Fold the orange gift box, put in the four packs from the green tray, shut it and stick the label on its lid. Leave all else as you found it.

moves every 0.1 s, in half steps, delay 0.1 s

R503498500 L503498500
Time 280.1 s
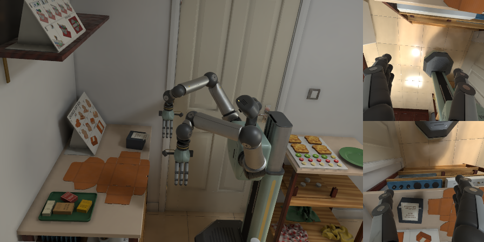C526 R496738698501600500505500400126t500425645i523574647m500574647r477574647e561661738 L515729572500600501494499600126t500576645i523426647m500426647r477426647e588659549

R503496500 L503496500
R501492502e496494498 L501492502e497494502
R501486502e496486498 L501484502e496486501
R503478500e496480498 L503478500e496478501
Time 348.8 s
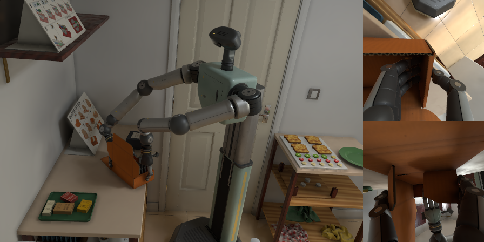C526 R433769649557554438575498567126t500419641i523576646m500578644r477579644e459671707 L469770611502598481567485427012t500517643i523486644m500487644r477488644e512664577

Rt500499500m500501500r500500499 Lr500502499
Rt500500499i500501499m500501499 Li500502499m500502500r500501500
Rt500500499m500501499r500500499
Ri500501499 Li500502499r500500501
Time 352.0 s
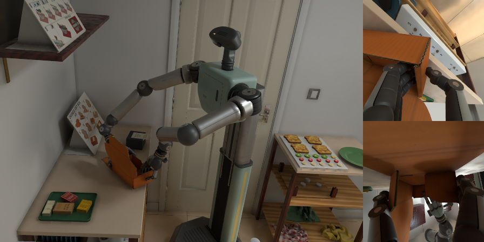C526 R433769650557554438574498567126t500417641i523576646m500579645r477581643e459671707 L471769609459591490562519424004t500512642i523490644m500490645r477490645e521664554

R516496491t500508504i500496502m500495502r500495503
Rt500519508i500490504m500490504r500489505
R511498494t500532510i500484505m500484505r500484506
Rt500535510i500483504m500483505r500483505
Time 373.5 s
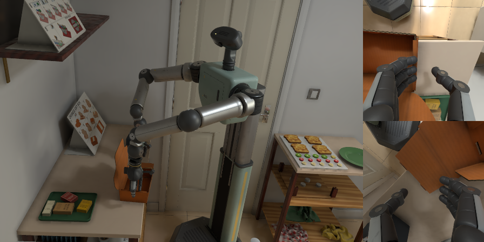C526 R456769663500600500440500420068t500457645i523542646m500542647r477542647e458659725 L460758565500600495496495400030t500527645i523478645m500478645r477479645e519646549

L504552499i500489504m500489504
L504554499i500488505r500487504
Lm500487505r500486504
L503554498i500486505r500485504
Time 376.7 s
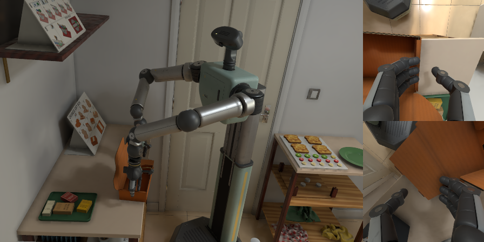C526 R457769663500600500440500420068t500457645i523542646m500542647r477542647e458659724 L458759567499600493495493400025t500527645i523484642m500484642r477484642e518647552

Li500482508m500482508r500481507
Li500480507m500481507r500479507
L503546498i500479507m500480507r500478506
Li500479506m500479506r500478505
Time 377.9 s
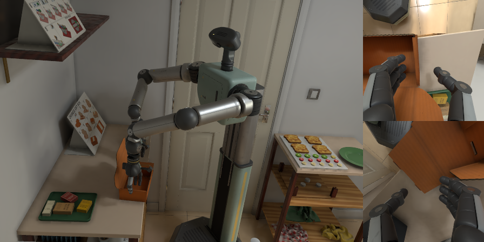C526 R448769663500600500439501421068t500457645i523542646m500542647r477542647e458659726 L457753572499600494473494404065t500535645i523451649m500452649r477451648e516640553

R453504445471500512500 L503502563504570499500t500509500r500503499
R477504447478500511500 L500528556506562498500t500506500m500501499r500501499
L503566543505552496500
L498588524503530500500
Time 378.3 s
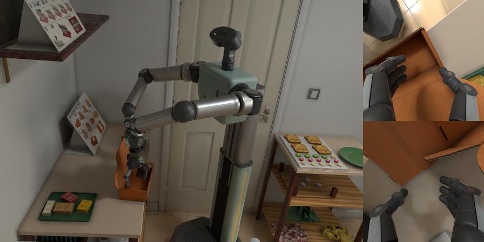C526 R439770656495599487439486422068t500457645i523542646m500542647r477542647e458659726 L458757585499600498431498427071t500544645i523456647m500456647r477456647e513642561

L500602510501512502500e498590537
L504586502
L506558501
L503528498
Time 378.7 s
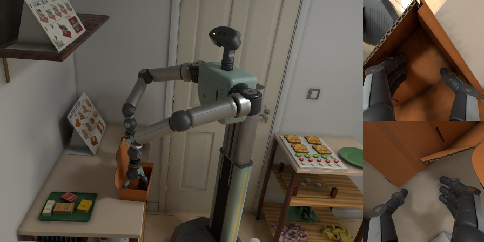C526 R439770655495599486439486422068t500457645i523542646m500542647r477542647e458659726 L457775587499600499424499435071t500545645i523456646m500456646r477456646e512655566

Li500501501m500501501r500501501
L503528498498498501500t500501500i500501501r500501501
hold
Li500502501
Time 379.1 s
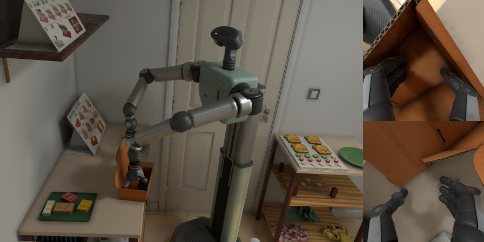C526 R439770656494599486439486422068t500457645i523542646m500542647r477542647e458659725 L457775587500600500424499435072t500545645i523455646m500455646r477455646e512656567

hold
Li500502502m500502502r500502502
R498500497 Li500503502
Lt500502501
Lr500503501
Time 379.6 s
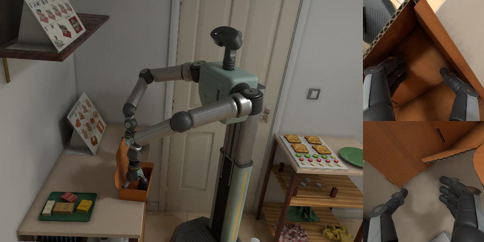C526 R439770655494599486439486422068t500457645i523542646m500542647r477542647e458659725 L457775587500600500424500435072t500545645i523455647m500455647r477455647e512656568

Lm500502501
Li500503501
Lt500503501m500502501
R510502497498500501500 L504528499
R533502497499500506500 Li500503501
R551502494500500510500 Li500503501m500502501
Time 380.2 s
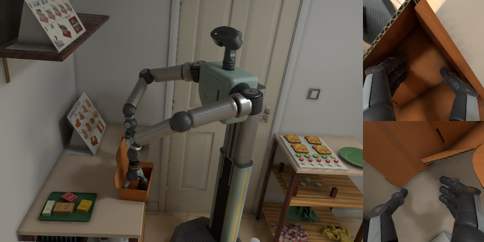C526 R441770655493599486439485422068t500457645i523542646m500542647r477542647e459660727 L457775587500600500424500435072t500545645i523455647m500456647r477456647e512656567

R556504488501500512500 Lt500503500
R555504480504502512500 Li500503501
R551504471505502514500
R549504462508502514500 Lm500502500
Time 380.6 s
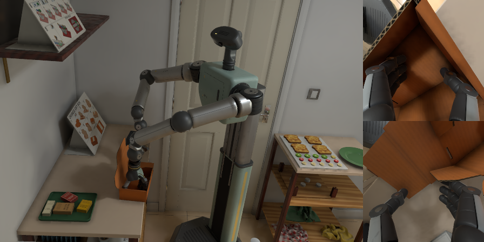C526 R452771652484598488440481422068t500457645i523542646m500542647r477542647e459663724 L457775587500600500424500435072t500546645i523456647m500456647r477456647e512656568

R544504456511502514500 Lr500503500
R534500459508500511500e490516424 Li500503500
R516500478506500505500
L503528498
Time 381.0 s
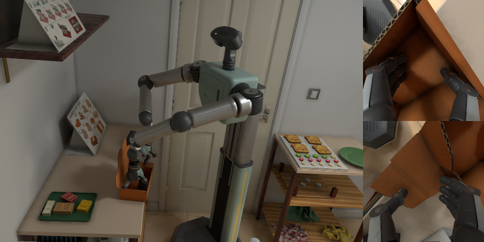C526 R461771645476597493442480421068t500457645i523542646m500542647r477542647e457667711 L457775587500600500424500435072t500546645i523456646m500456646r477456646e512657568

Li500503501
Lm500501501r500502501
hold
hold
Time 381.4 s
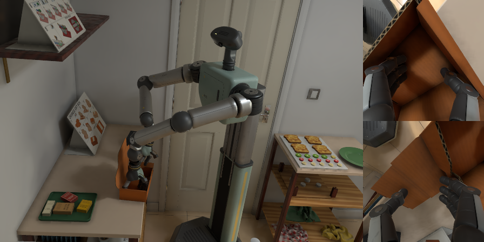C526 R460771645475597494441481421068t500457645i523541646m500542647r477542647e457667711 L457775587500600500424500435072t500546645i523456646m500456646r477456646e512657567

Ri500501500
R498500497
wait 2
Lm500500501
R501502494 Lt500501501i500502501
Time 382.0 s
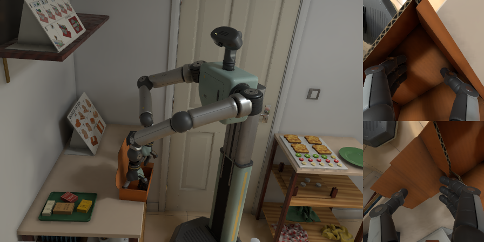C526 R460771645476597494441481421068t500457645i523541646m500542647r477542647e457667711 L457775587500600500424500435072t500546645i523456646m500456646r477456646e512657567

R503502475504502499500i500502501 Lr500501501
R505500451507502500500
R502500436507502500500
R497500437507502500500i500501500
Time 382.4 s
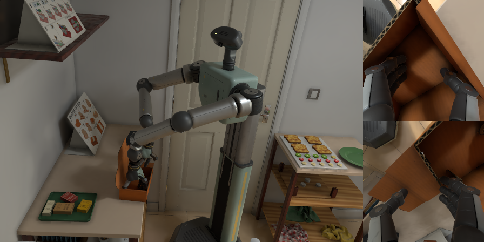C526 R461772637476597498440483421068t500457645i523543647m500542647r477542647e457669700 L457775587500600500424500435072t500545645i523456646m500456646r477456647e512656567

R491500439
R484498442i500499499 Lr500502501
R487500462r500502500 Lt500502500
R496500491
